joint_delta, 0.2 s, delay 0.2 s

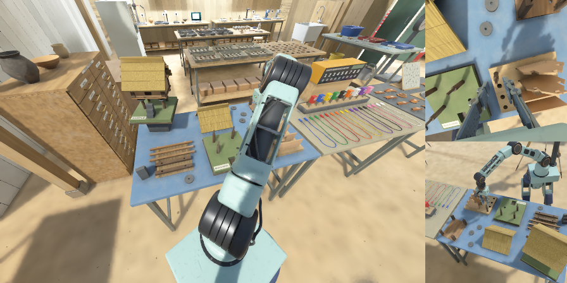R joints 69 49 17 63 -14 70 -30, 345 -547 128, 0 0 -100, -39 -92 0, 37. Torso joints 339. Base. Head -39 47. Camera -18 85 652, 53 -43 -73, -63 -78 0

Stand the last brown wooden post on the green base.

R502505505508494487505500
